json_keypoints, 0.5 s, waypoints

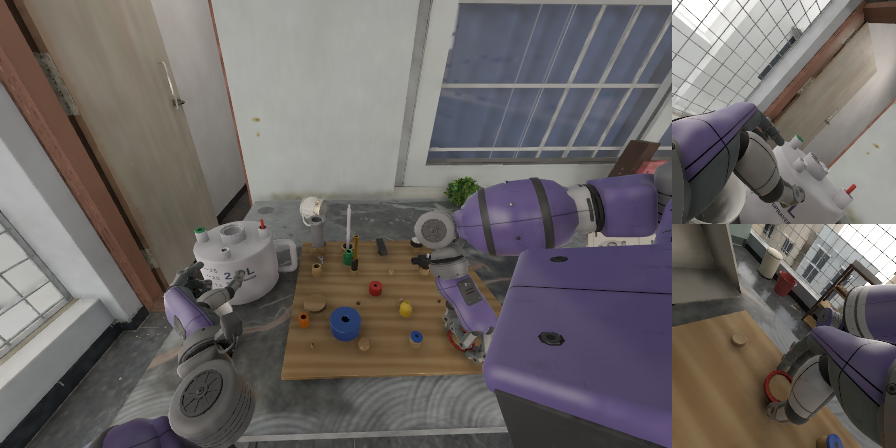R 182 -431 25, 0 -1 -100, -91 41 0, 41, tips 15 18 124, 23 74 126, 6 74 125, -10 41 62. L 560 -159 148, 61 -78 -13, -79 -59 -19, 41, tips 15 -8 125, 15 -86 126, 6 -44 75, -10 -40 66. Base. Head -48 31. Camera 183 -67 442, 58 -64 -51, -74 -67 0
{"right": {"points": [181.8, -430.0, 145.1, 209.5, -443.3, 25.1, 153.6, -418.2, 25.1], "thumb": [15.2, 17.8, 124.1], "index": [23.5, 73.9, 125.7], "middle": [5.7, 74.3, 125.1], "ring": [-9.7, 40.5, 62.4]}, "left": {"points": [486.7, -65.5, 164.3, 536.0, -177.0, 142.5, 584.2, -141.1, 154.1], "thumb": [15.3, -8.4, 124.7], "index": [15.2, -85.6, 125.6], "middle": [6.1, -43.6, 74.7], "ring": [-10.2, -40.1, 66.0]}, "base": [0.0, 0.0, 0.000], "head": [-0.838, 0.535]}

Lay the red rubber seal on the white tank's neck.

{"right": {"points": [181.7, -430.1, 156.7, 202.4, -440.3, 36.7, 160.4, -421.4, 36.7], "thumb": [16.0, 28.9, 122.3], "index": [22.7, 65.9, 124.6], "middle": [5.9, 69.0, 124.0], "ring": [-9.7, 41.0, 58.0]}, "left": {"points": [486.6, -65.5, 164.3, 536.1, -176.9, 142.5, 584.1, -141.1, 154.1], "index": [15.6, -85.0, 125.3], "middle": [6.1, -43.6, 74.8], "ring": [-10.4, -40.1, 65.9]}, "base": [0.0, -0.1, 0.000], "head": [-0.836, 0.535]}
